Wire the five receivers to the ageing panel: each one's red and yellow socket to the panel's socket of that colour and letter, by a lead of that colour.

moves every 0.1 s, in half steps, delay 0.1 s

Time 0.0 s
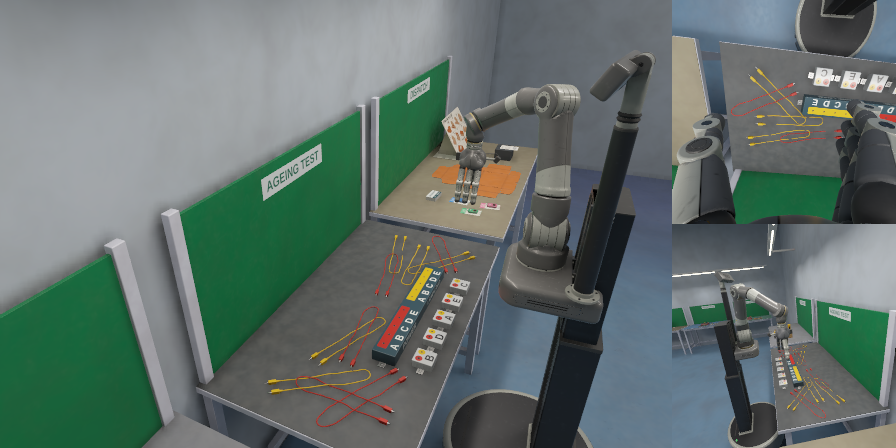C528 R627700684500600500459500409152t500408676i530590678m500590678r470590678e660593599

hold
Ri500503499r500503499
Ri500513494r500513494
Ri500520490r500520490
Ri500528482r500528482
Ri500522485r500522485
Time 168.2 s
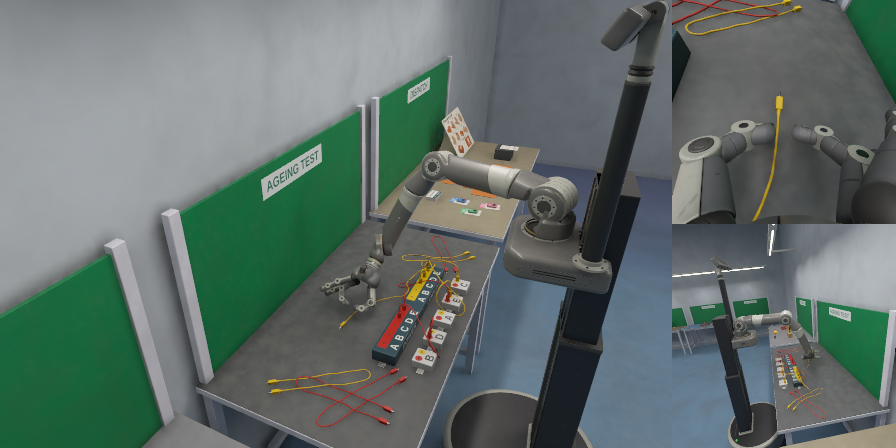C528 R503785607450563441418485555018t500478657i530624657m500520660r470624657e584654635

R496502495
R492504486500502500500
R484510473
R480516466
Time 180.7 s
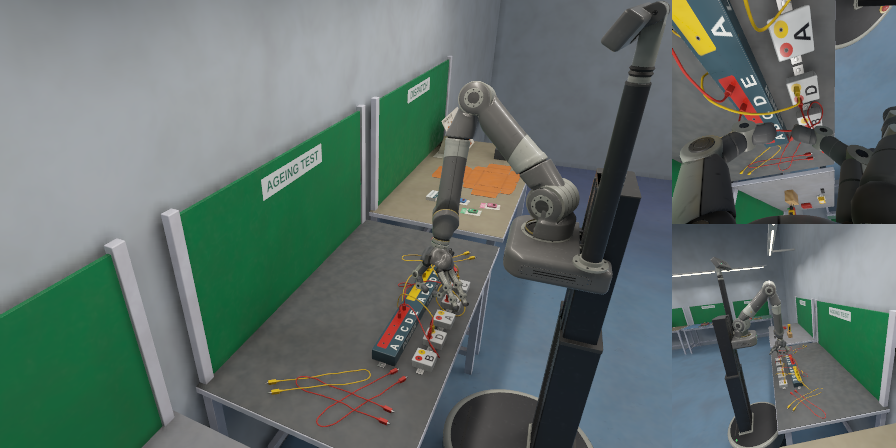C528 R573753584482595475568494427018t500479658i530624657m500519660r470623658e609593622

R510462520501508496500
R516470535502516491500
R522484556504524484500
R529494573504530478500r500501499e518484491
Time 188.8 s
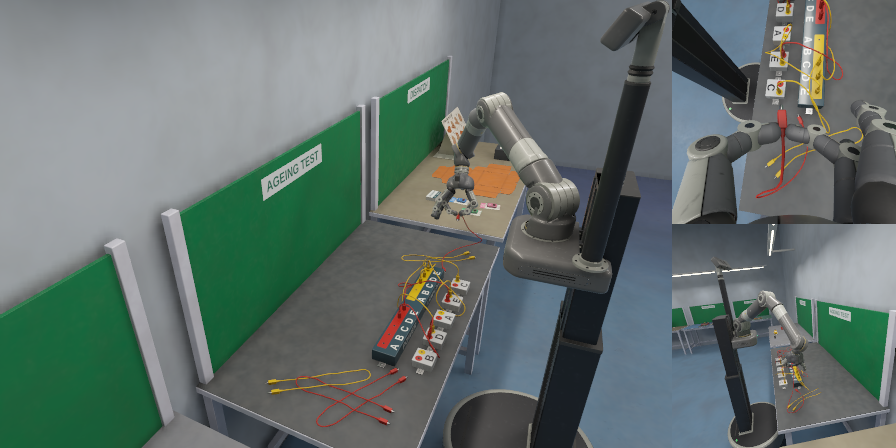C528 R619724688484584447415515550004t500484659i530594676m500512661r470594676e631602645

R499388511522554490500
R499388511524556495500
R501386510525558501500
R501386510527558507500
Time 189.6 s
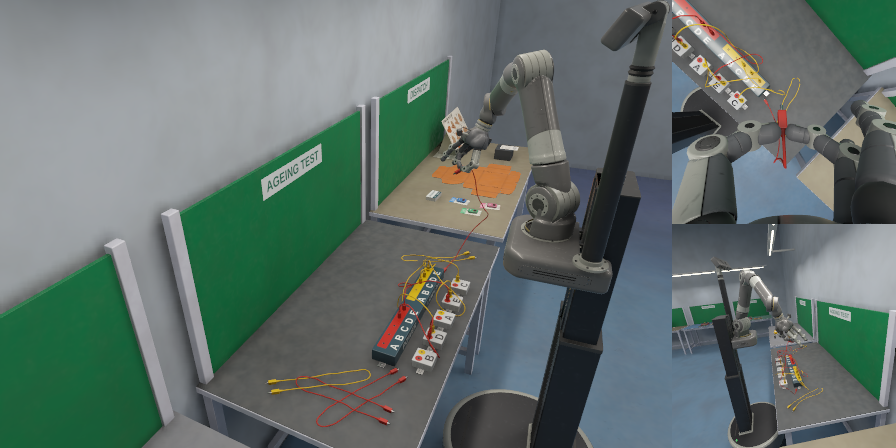C528 R618675694457590507486485598004t500484659i530594676m500512661r470594676e646567598

R500392508526550532500
R500392508523546537500
R499392511522540541500
R499394513522536546500
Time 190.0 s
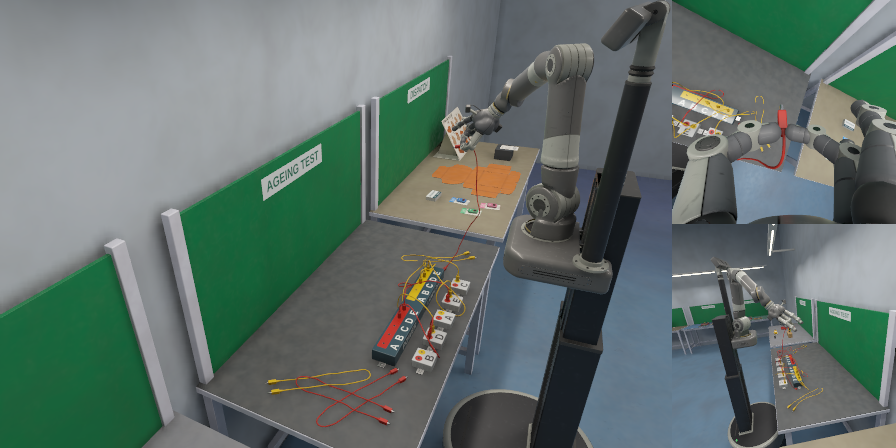C528 R618650697445573541528470591004t500484659i530594676m500512661r470594676e660562575

R499394513519532551500
R499394511515526554500
R499396513514520556500e537508462
R498398513512516557500
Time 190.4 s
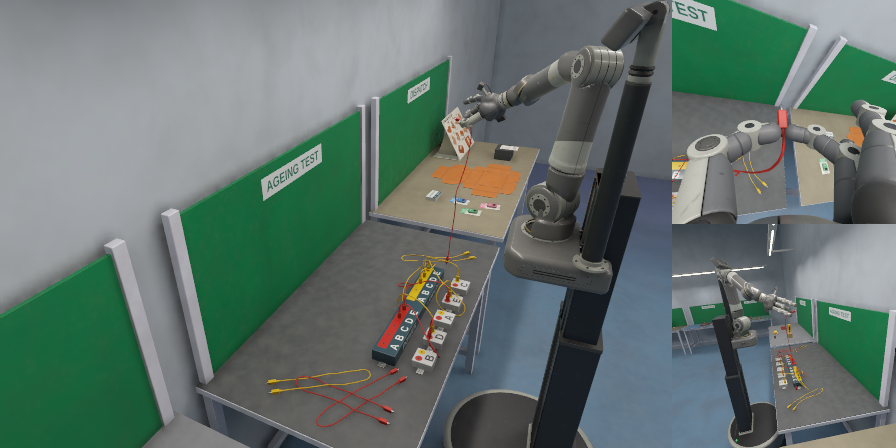C528 R618626700435543562558476578004t500484659i530594676m500512661r470594676e669563563

R498404513509510554500
R499418511507504546500
R498442509506500534500
R497466505504500520500
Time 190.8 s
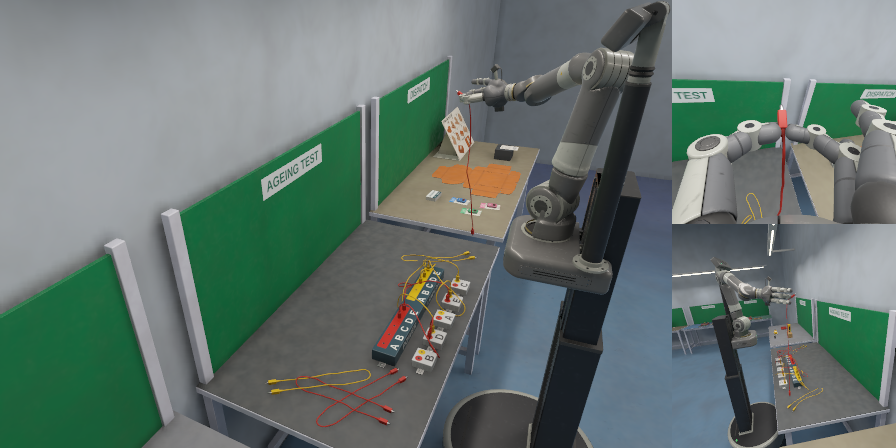C528 R618606702429514569569496572004t500484659i530594676m500512661r470594676e672564562

R499484502501500510500
hold
hold
hold
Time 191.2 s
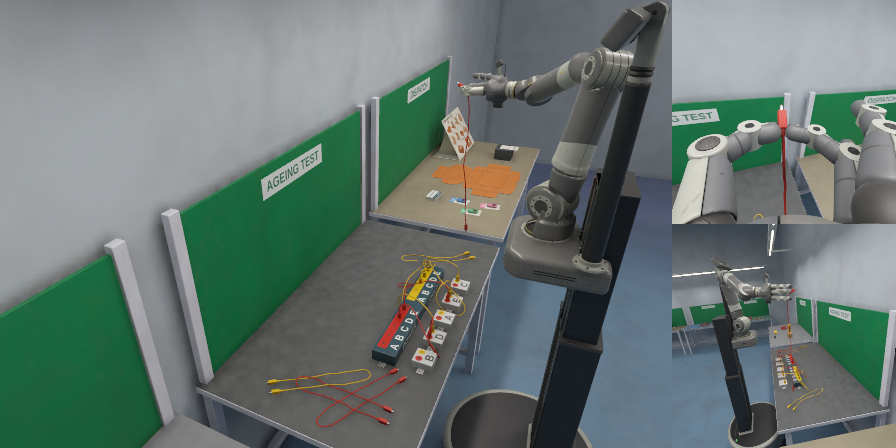C528 R618603703428509569569500572004t500484659i530594676m500512661r470594676e671564562

R498500501502500499500
hold
hold
hold
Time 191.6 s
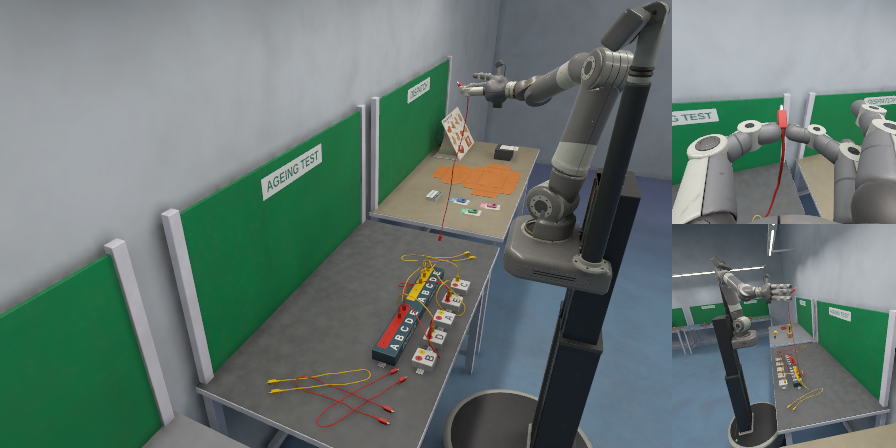C528 R617603703428508569569500572004t500484659i530594676m500512661r470594676e671564562

hold
hold
R496500499
R487500498501500498500
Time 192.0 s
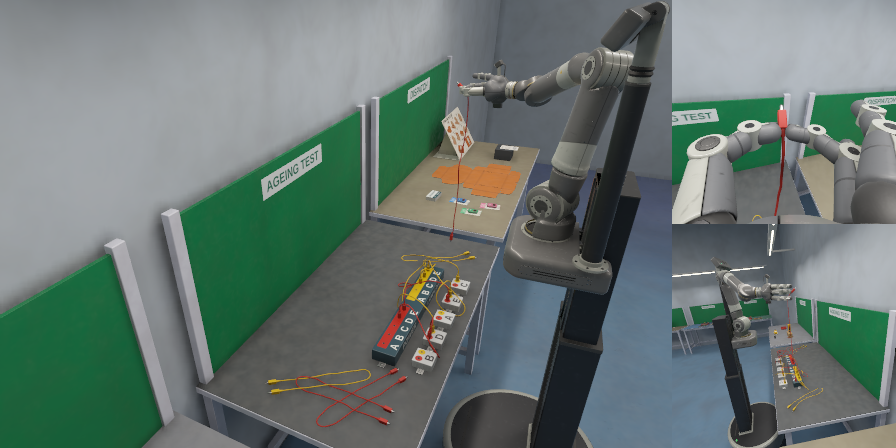C528 R617603703428508569569500572004t500484659i530594676m500512661r470594676e671564562

R472500498502500493500
R462500496505500488500
R446498495509498481500
R433498492511496474500
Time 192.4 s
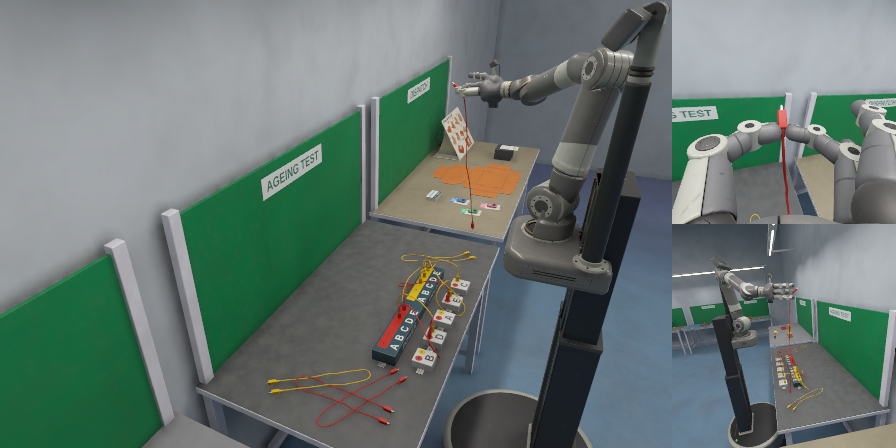C528 R610603702428511569569493572004t500484659i530594676m500512661r470594676e672564562

R420496490513496471500
R405496490513494471500
R392498487510492470500
R380502489508492471500
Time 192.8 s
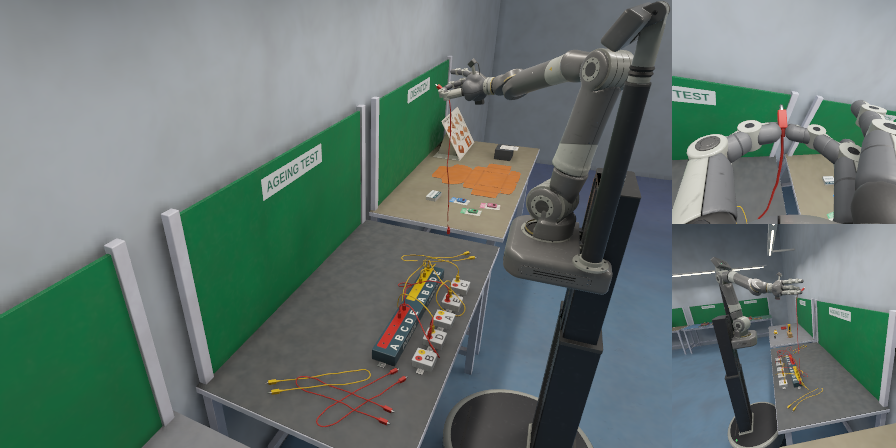C528 R592603700429520567561472574004t500484659i530594676m500512661r470594676e669564563

R373510486508490471500
R371522487506488471500
R371538487506488471500
R371552487506488471500
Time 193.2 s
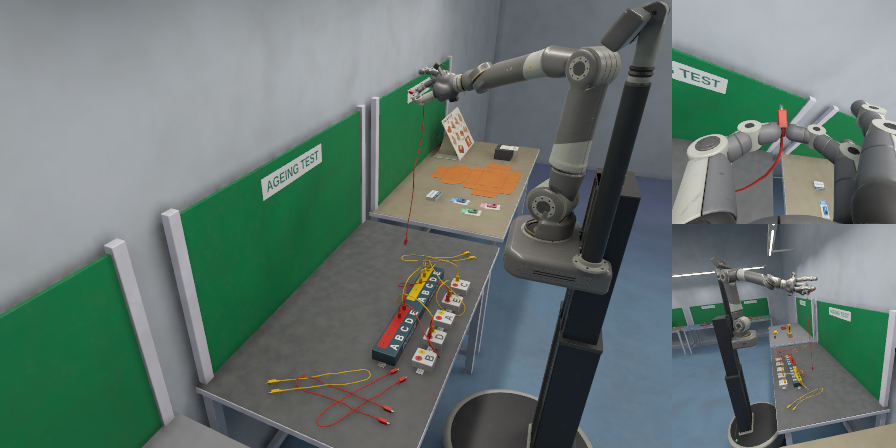C528 R564607697429533563547455576004t500484659i530594676m500512661r470594676e659563572

R378564487507488473500
R387570485505488476500
R405566481506490477500
R425558478504492478500
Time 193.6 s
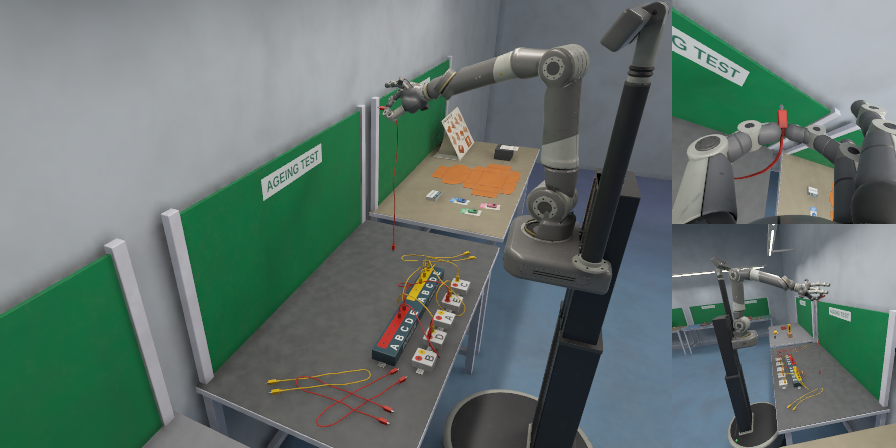C528 R538621694432544558530444577004t500484659i530594676m500512661r470594676e645564582

R436554475505492480500
R443558469505492480500
R450564464504492478500
R457562460506490477500
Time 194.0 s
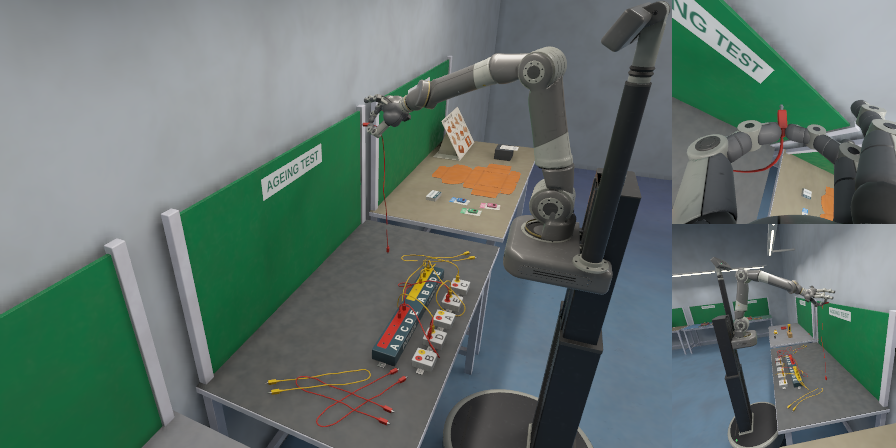C528 R524634688436552556515437576004t500484659i530594676m500512661r470594676e633566583

R467566451505490476500
R475574443505490474500
R482580430507488473500
R494586421508486471500
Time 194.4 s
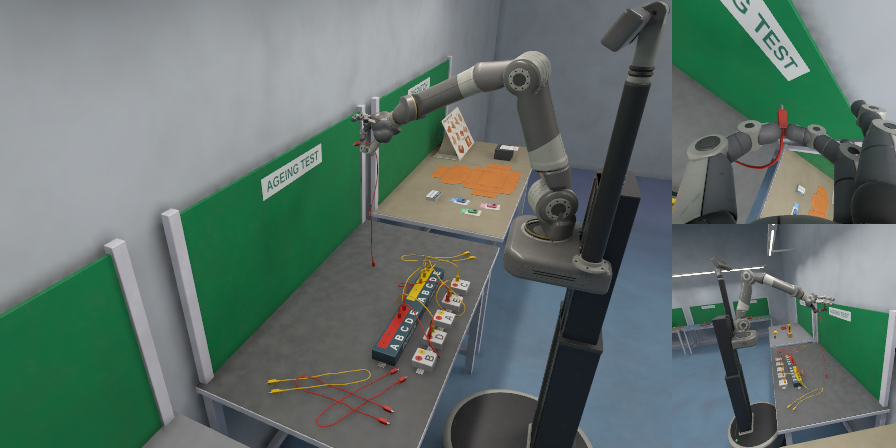C528 R517650676442561554497433574004t500484659i530594676m500512661r470594676e623569576

R506588413508484471500
R516592404508482469500
R525598397508480464500
R527602392510476462500
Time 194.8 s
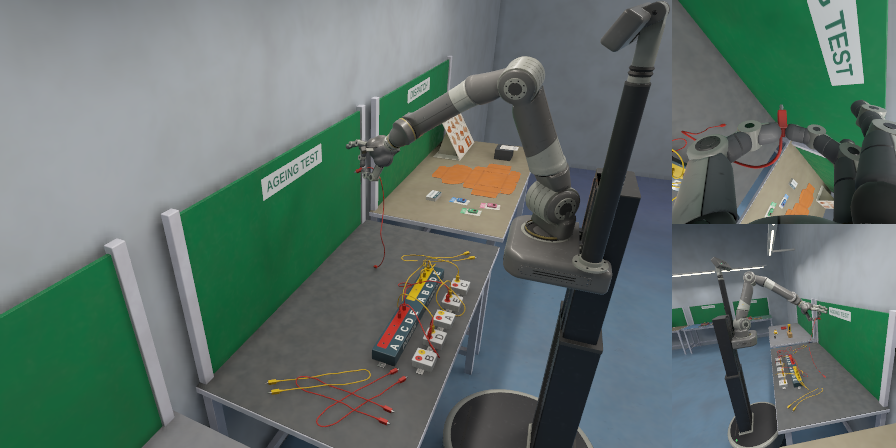C528 R520670656450570551472431567004t500484659i530594676m500512661r470594676e617571563

R525600393512474463500
R528600394514474463500
R528602394514472463500
R527602392514470463500
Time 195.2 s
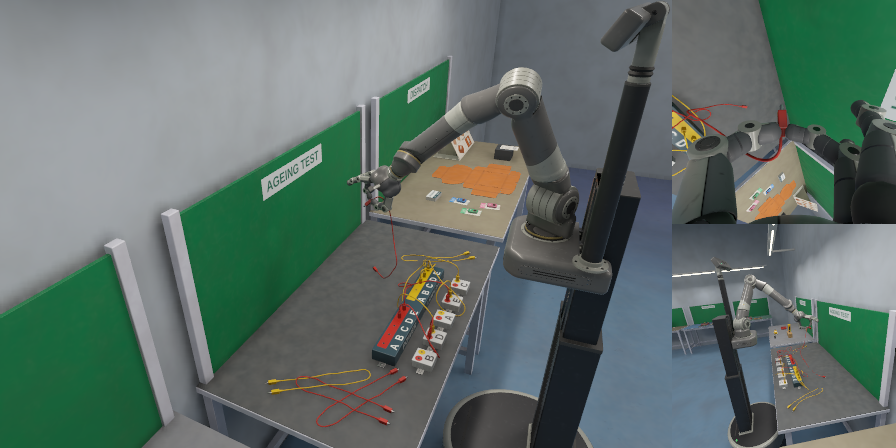C528 R526693633461577550441437551004t500484659i530594676m500512661r470594676e610578546

R528602394516468462500
R528602394519466463500
R530602394519466463500
R528602396519466465500
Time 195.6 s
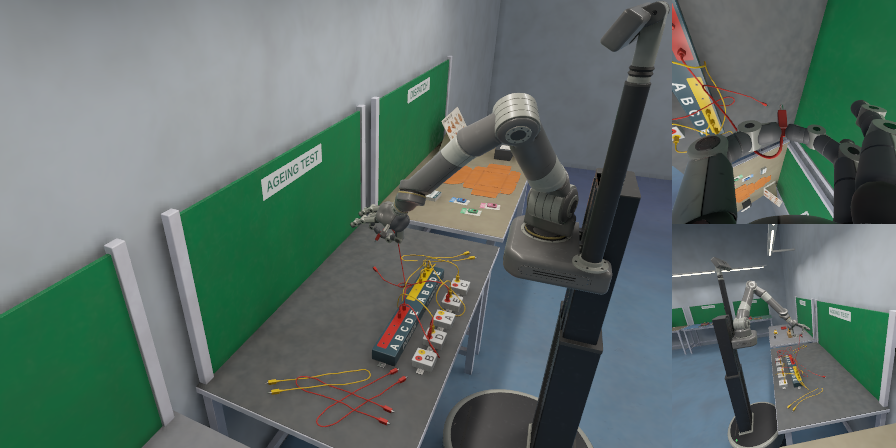C528 R533715609470580552416452525004t500484659i530594676m500512661r470594676e605592524

R528602401522466467500
R525602412522466469500
R521602421522468469500
R517602437520472469500
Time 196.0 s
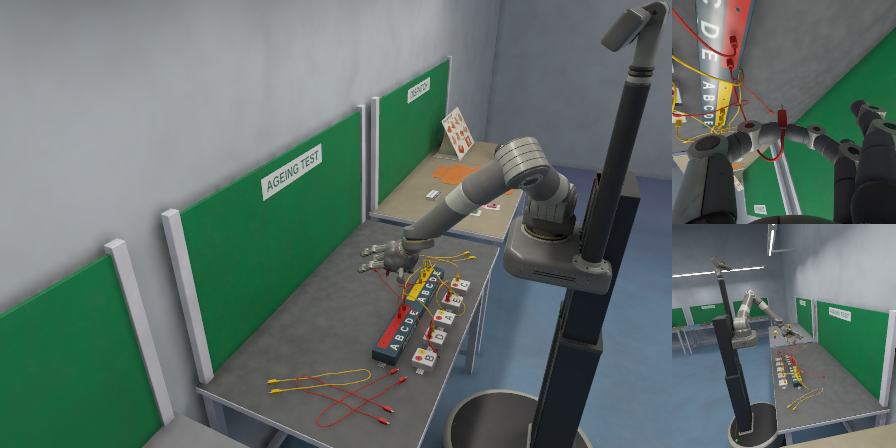C528 R539738589476577559404474495004t500484659i530594676m500512661r470594676e605614502

R512600449518476474500
R510598462512484482500
R507592475507490490500
R505578488503494495500
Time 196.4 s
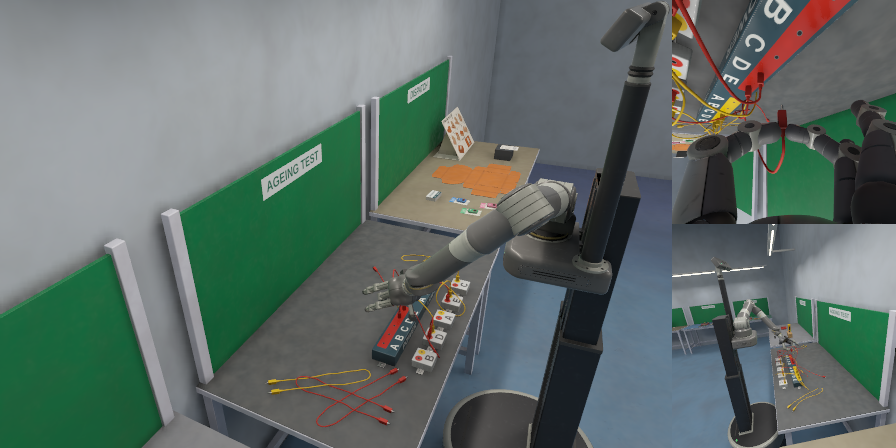C528 R541760579479573566403492478004t500484659i530594676m500512661r470594676e604636492

R501560496499498498500
R500538500
R500522500
R500508500
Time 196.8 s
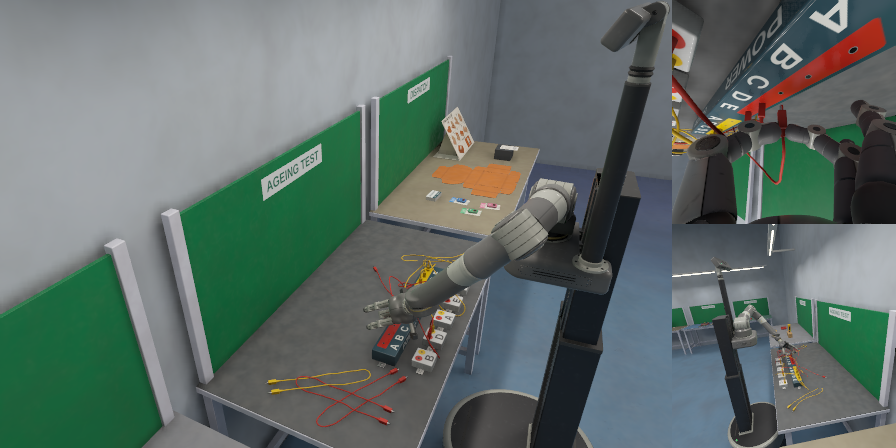C528 R542772578479572566403494476004t500484659i530594676m500512661r470594676e602644491

hold
hold
R500502500
R502508499501502504500
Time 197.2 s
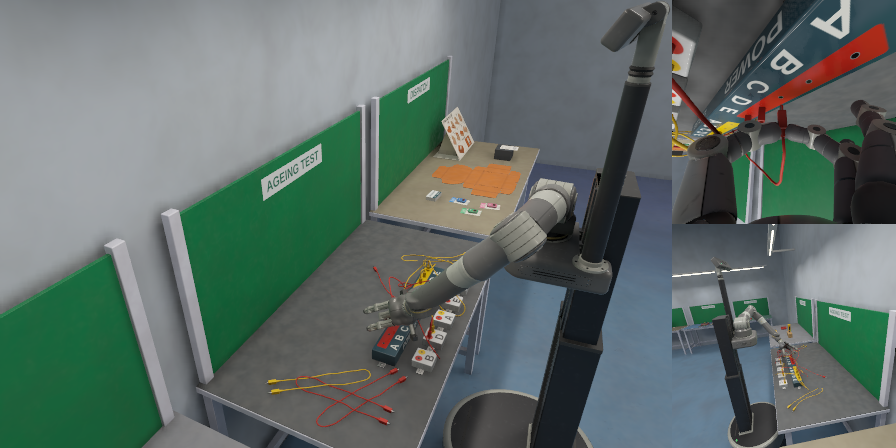C528 R542772577479573566403494476004t500484659i530594676m500512661r470594676e602645492

R502514499502506508500
R502514499
R502510499
R501506502
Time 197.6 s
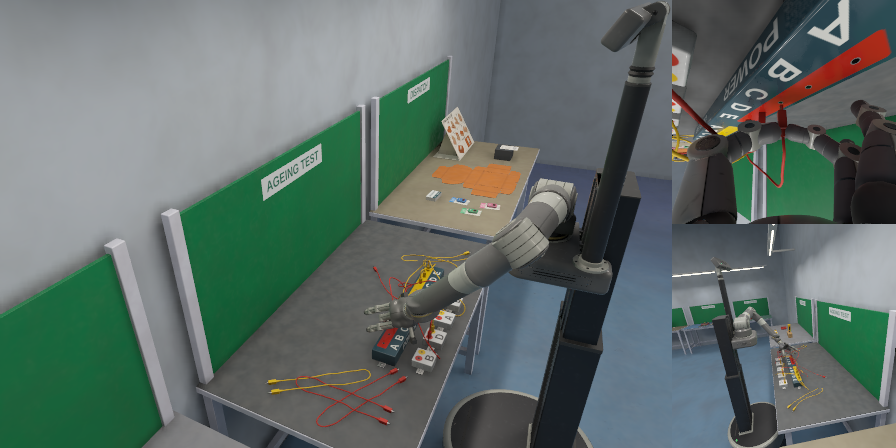C528 R542775577479571567403491479004t500484659i530594676m500512661r470594676e603649490

R500504500
R500504500
R500504500
R500504500
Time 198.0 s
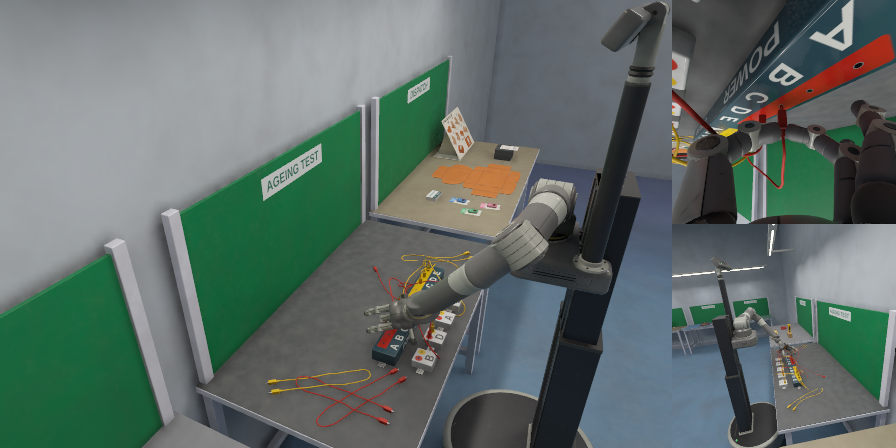C528 R542776577479571567403491479004t500484659i530594676m500512661r470594676e603650490

hold
hold
R500504500t500514491i500501500m500478486r500501499
R500506500t500516490m500476484r500501500
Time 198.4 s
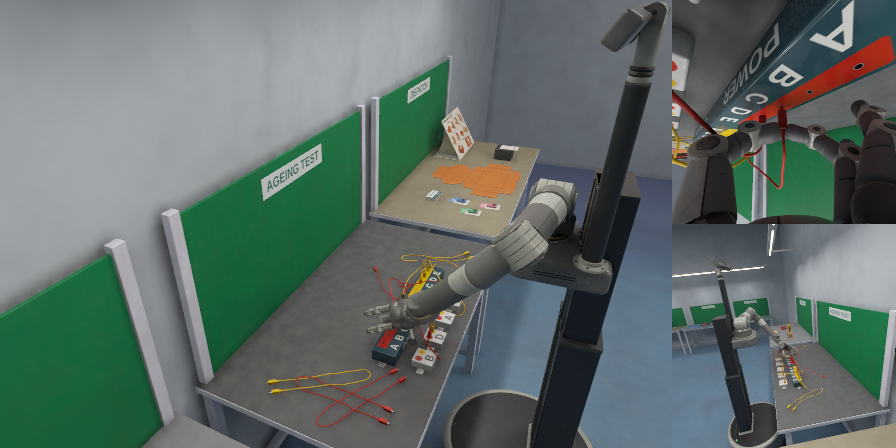C528 R542776577479571567403491479004t500484659i530594676m500512661r470594676e603650490

R501506502489498497500
R501504504476498495500
R500502506469498494500i500499500m500475483r500499500
R497502505469496492500
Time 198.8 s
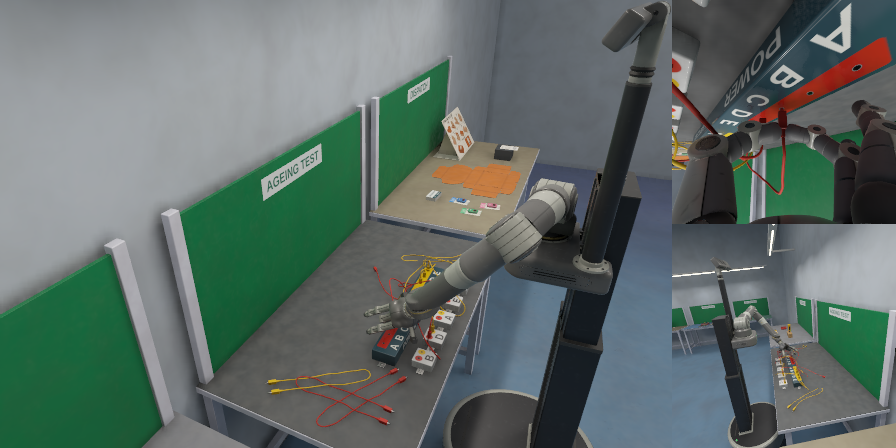C528 R542776578480579558403491479004t500485659i530595676m500512661r470596676e594639499

R499502502469496492500
R499504502469498492500
R499504504469498492500
R499504504471498494500
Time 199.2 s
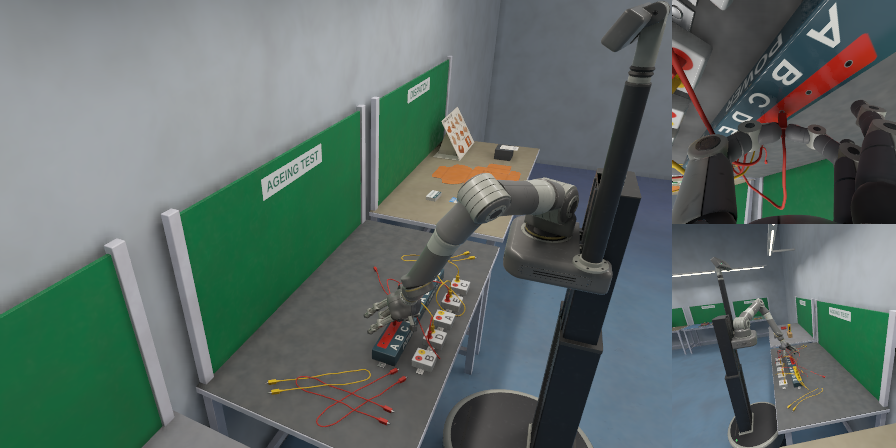C528 R542777578483591539403492478004t500485659i530594676m500512661r470595676e581623522

R499506502480498497500
R498510501
R499514498
R499518498
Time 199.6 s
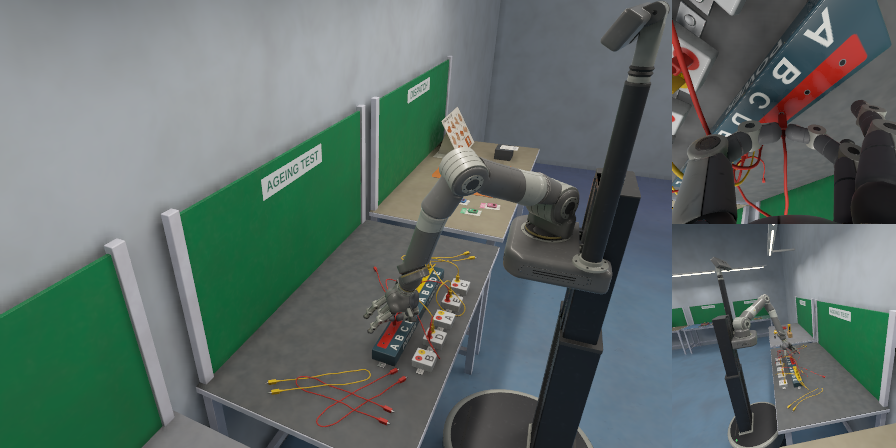C528 R542777578485595529403491478004t500485658i530594676m500512661r470595676e577619533

R501520502
R499518504
R499518502
R499522502
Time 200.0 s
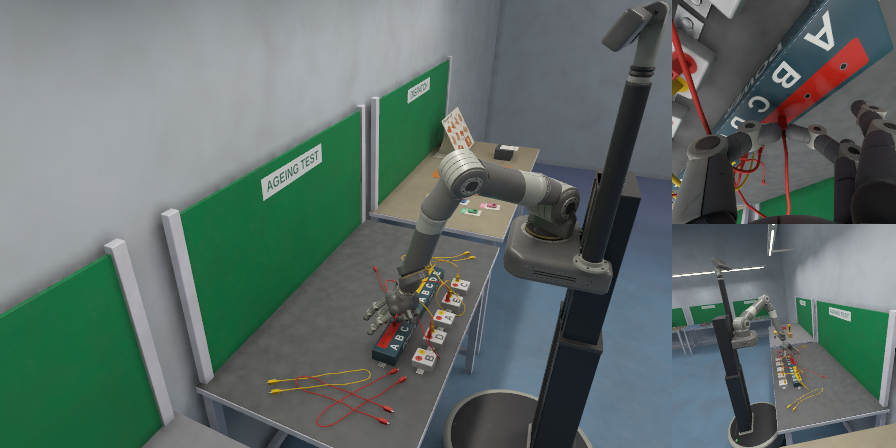C528 R542778578485595529403491478005t500485658i530594676m500512661r470595676e576620533

hold
hold
R499520502
hold
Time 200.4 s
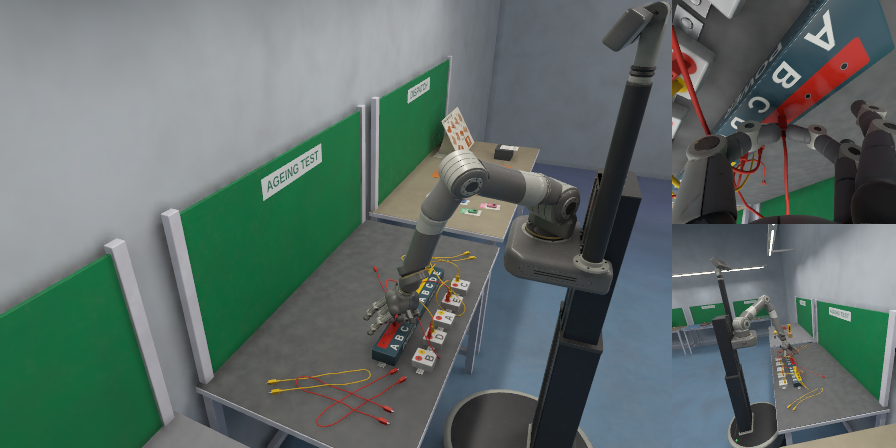C528 R542778578485595529403491479005t500484658i530594676m500513660r470595676e576621533

R499516502
R499510502m500475485
R499508502t500511494i500508497m500482490r500508496
R499504502t500501497i500516491m500496496r500517491
R499502502t500495500i500522487m500506500r500523487
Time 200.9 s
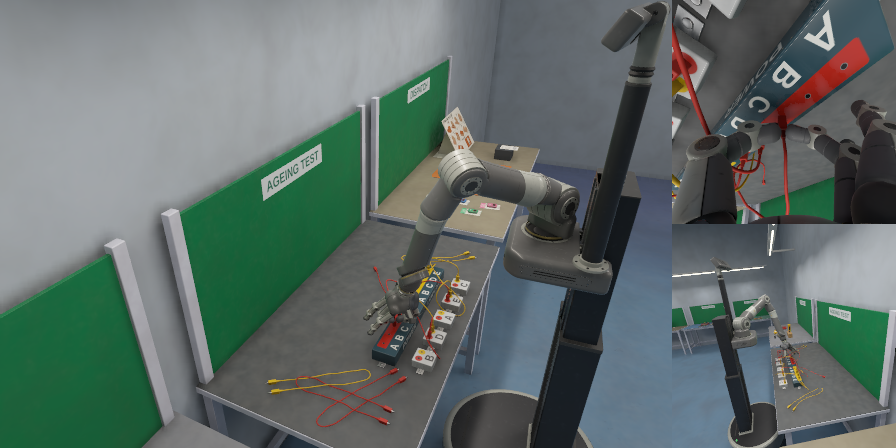C528 R542778578485595528403491478005t500484658i530598675m500512660r470598674e576620533

R501498502t500494500i500520487m500508500r500517489
R502482499t500493501m500510501r500515488
R507464494t500496501i500510492m500505501r500506494
R514442492m500501500r500508493
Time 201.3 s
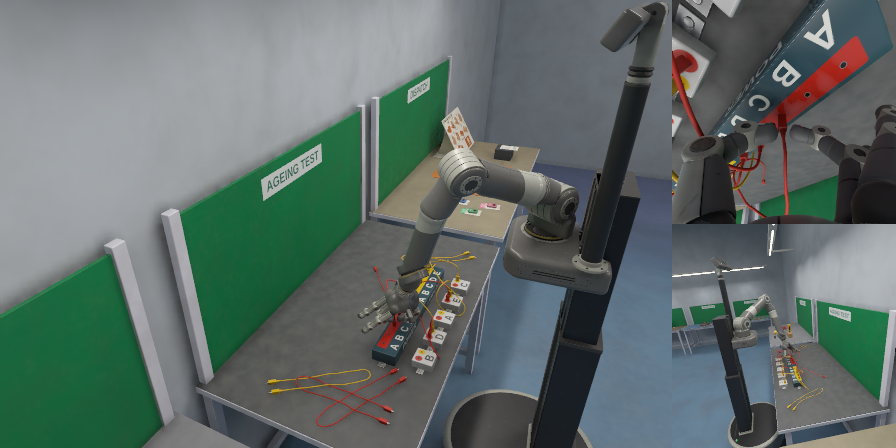C528 R542776578485595528403491478018t500479658i530620661m500520660r470617664e578616533

R525422493
R541406497t500501500
R550406500t500501500
R535434500r500505496
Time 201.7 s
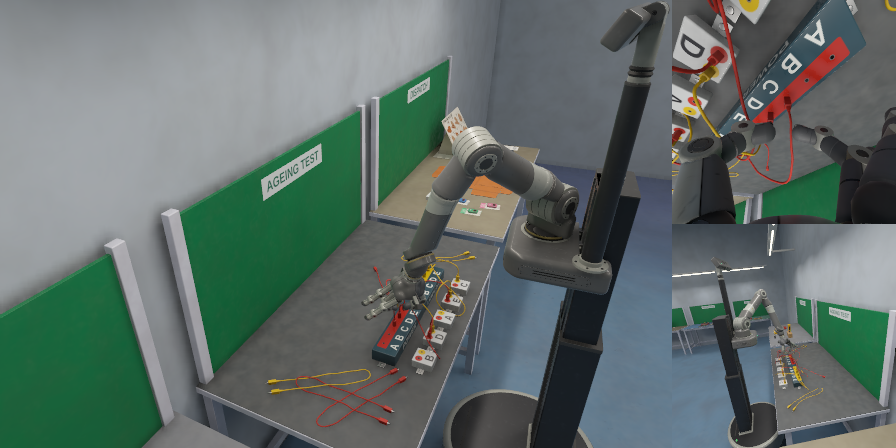C528 R549758576484595528403490478019t500478658i530625657m500520660r470621660e591598534

R513468501
R499480502r500503497
R497474505501498498500
R500476515503490495500
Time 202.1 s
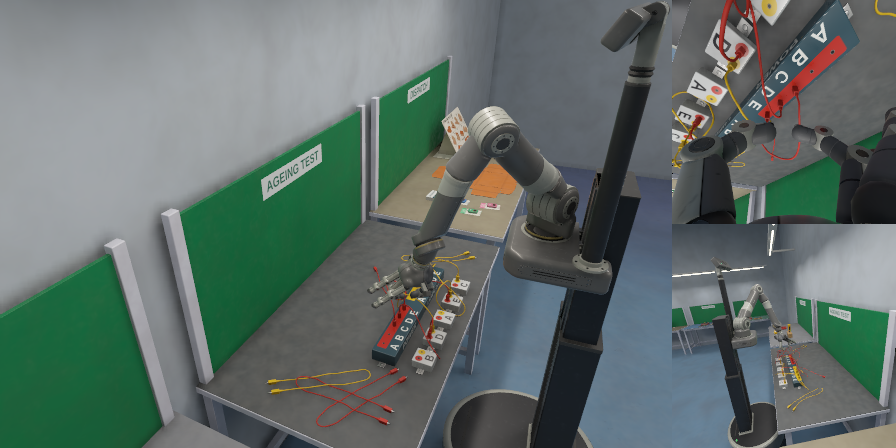C528 R552749576485595528403491478018t500478658i530625657m500520660r470625657e596592536

R497484526505482490500
R492494538509472487500
R489498547510464483500
R490500553511458480500
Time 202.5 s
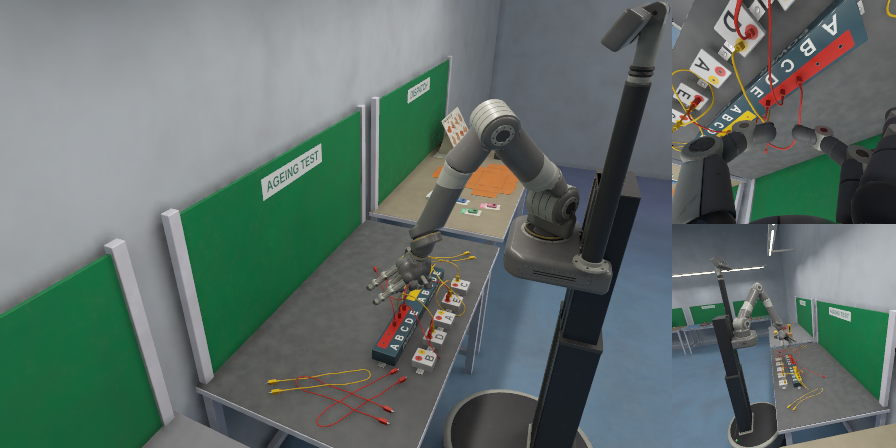C528 R551746583487594531408500461018t500478658i530625657m500520660r470625657e594591543

R491500557513454480500
R489500557512452478500
R489500557514450475500
R490502559513450473500
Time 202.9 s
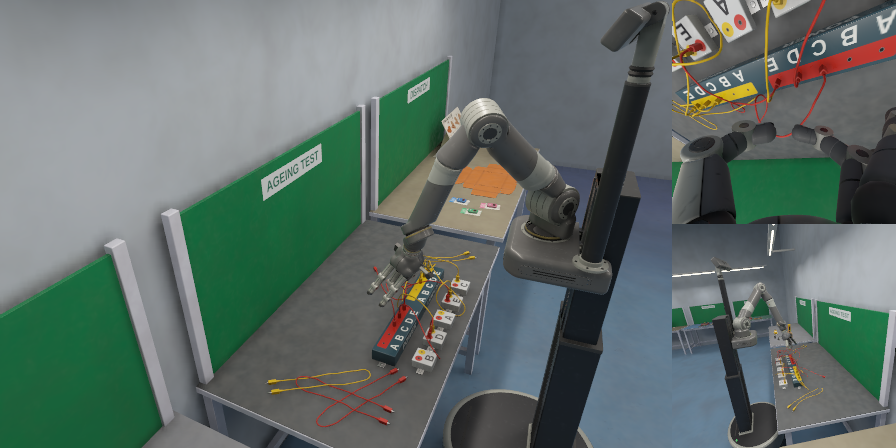C528 R549746595491593535429519432018t500478658i530625657m500520660r470625657e590592551

R492502559513450473500
R491500557513450473500
R489500557513452473500
R489500557513452471500
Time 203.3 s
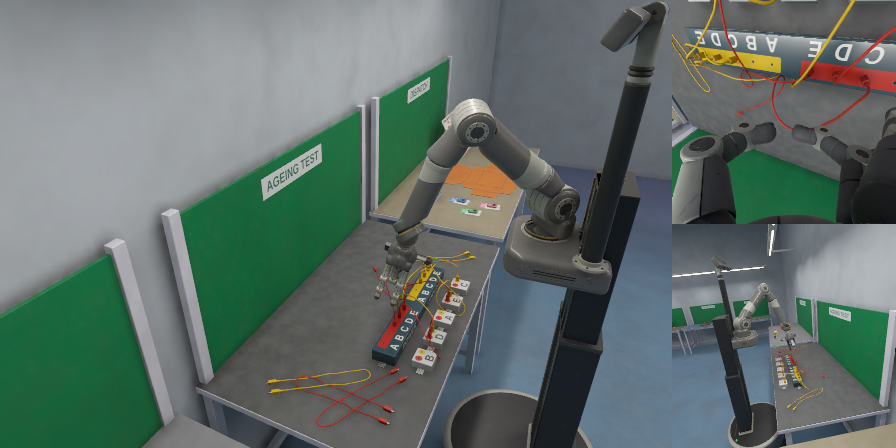C528 R547746608495591542465538414018t500478658i530625657m500520660r470625657e585595559

R491502557512450469500
R490500559514450469500
R491500557514450469500
R491500557513450467500
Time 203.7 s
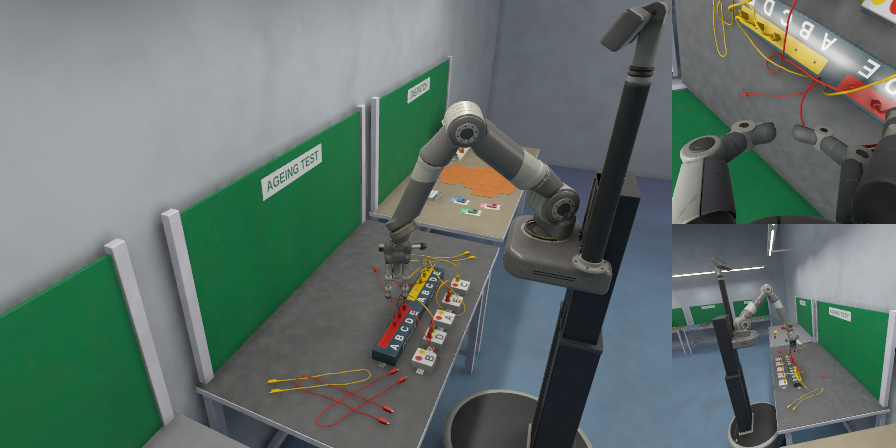C528 R544747621499587550509550414018t500478658i530625657m500520660r470625657e582598565

R490502559513452465500
R489502557511452466500
R489500557511452466500
R492500559513452465500
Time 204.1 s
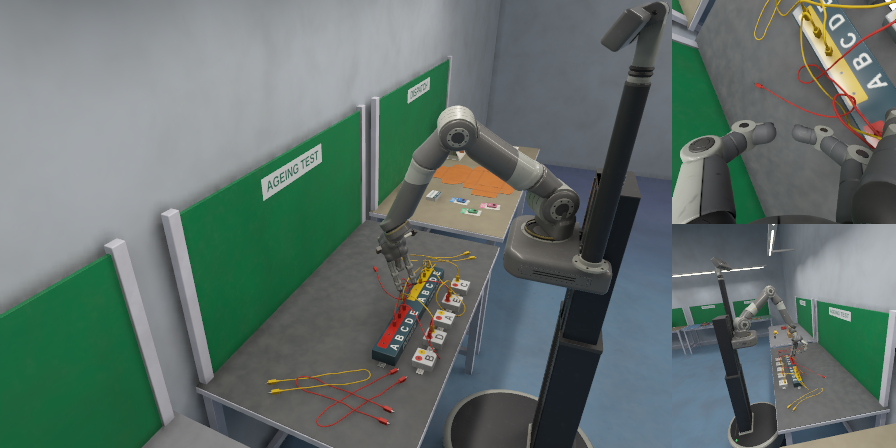C528 R542747634501582557553548430018t500478658i530625657m500520660r470625657e578603570

R492500559512452463500
R492500559512454463500
R489502557511456466500
R491504557511456466500
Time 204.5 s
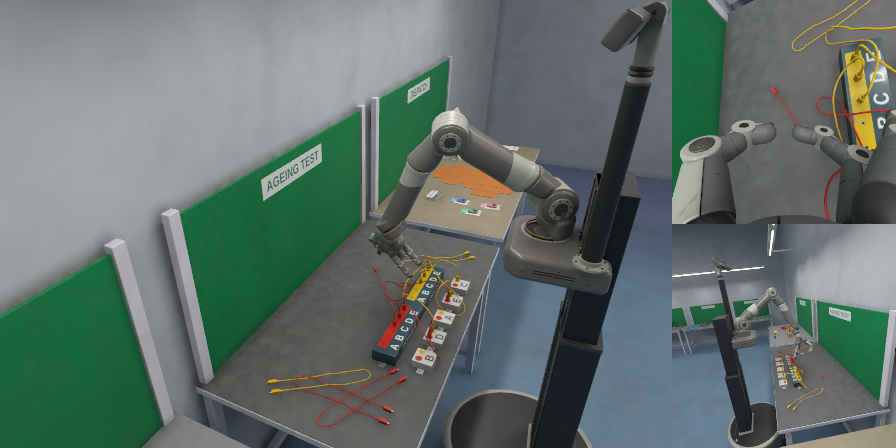C528 R540747647502576565585533459018t500478658i530625657m500520660r470625657e575608573

R492510559512456463500
R492528559512456463500
R489548557513458465500
R491570555512462469500
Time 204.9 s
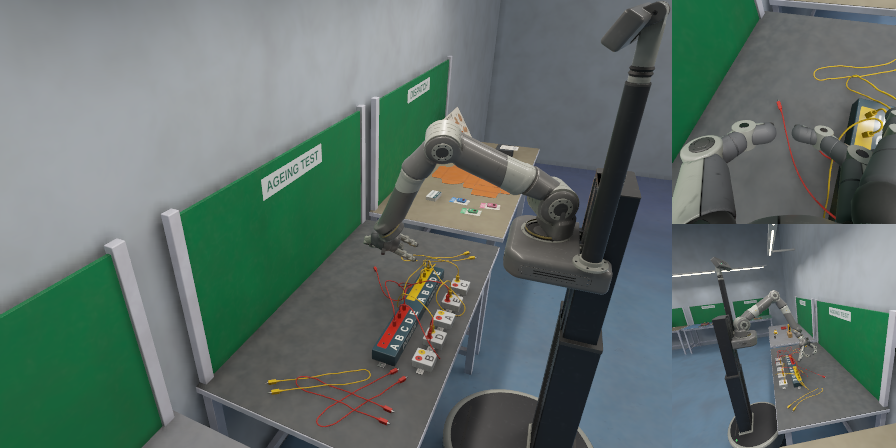C528 R538751661500570571599508492018t500478658i530625657m500520660r470625657e569619575

R491588548511466472500
R495598539510472476500
R496600528508480485500
R498590513504488493500
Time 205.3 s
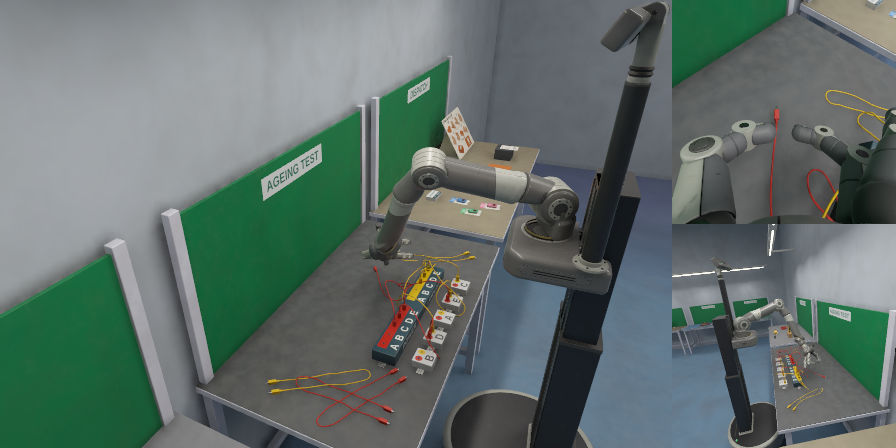C528 R536770671496565576598487516018t500478658i530625657m500520660r470625657e561642575

R499574504
R500552500
R502532499
R501514498
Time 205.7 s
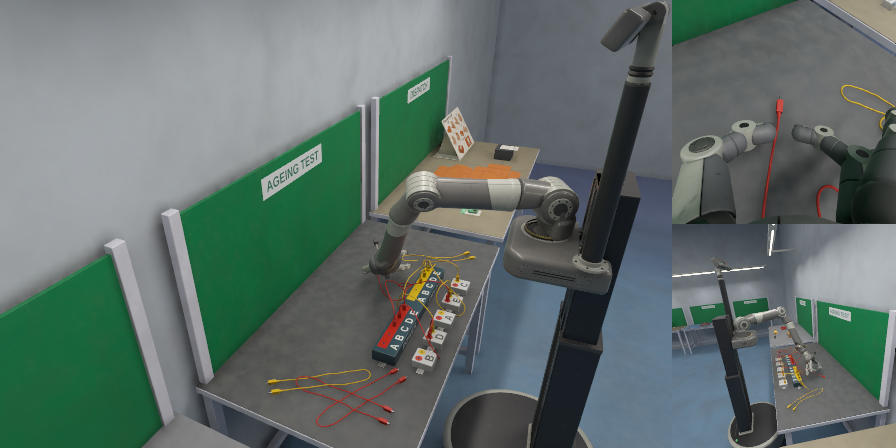C528 R536785672495564577597485519018t500478658i530625657m500520660r470625657e560654576

hold
hold
hold
R498500507
R496500516
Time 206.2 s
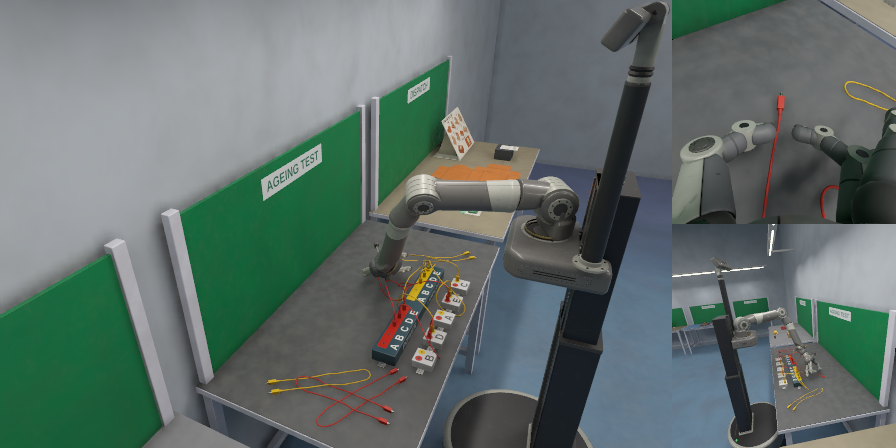C528 R536786672495564577597485519018t500478658i530625657m500520660r470625657e560655576

R494506529502502499500
R495512539
R493518540500502500500
R493520533
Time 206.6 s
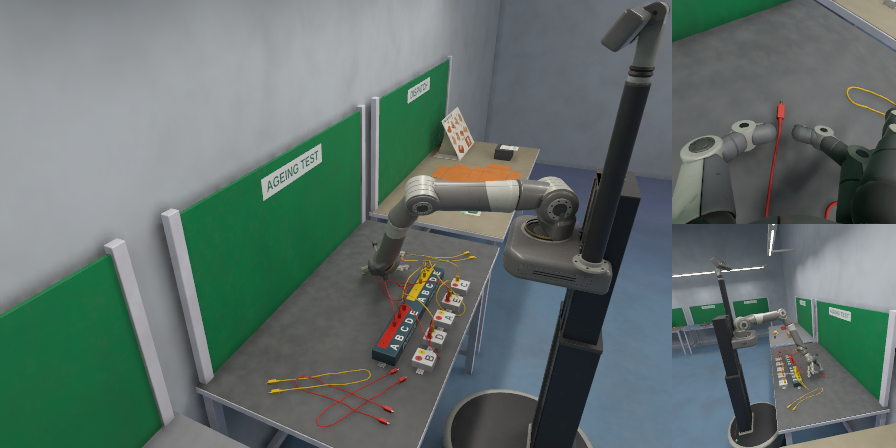C528 R535787679496563577597485518018t500478658i530625657m500520660r470625657e560659583

R496522522
R498522513
R499518504
R499510502
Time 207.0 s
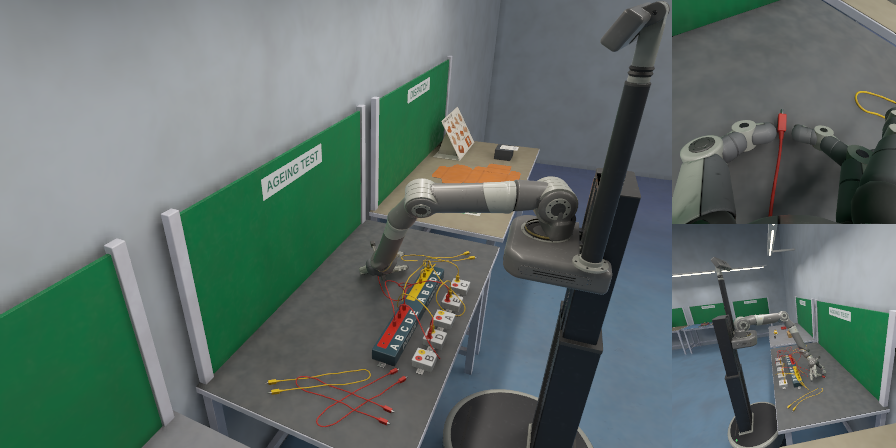C528 R534792683496564577597485517018t500478658i530625657m500520660r470625657e561663586

R500504500
hold
hold
Rt500504500m500496500
Rt500505500m500495500
